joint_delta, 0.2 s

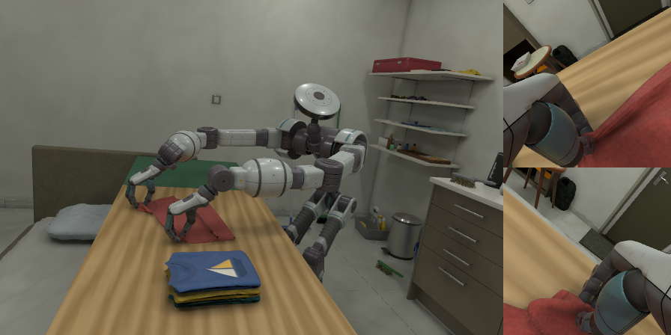R joints 122 34 -88 68 53 -71 66, 1016 -271 21, 1 0 -100, 90 -44 1, 13, tips 21 40 153, 30 74 155, 6 73 154. L joints 122 18 -86 47 83 -50 3, 1068 74 20, 3 -1 -100, -89 45 -3, 0, tips 20 -51 151, 25 -71 154, 5 -65 153. Torso joints 276. Base. Camera 1770 971 551, -74 -64 -22, -67 74 11

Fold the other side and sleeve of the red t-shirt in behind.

R499501500505498498504494t500501500i500495500m500495500 L499499500497501500498500t506472487i503523490m501507497 B500500500
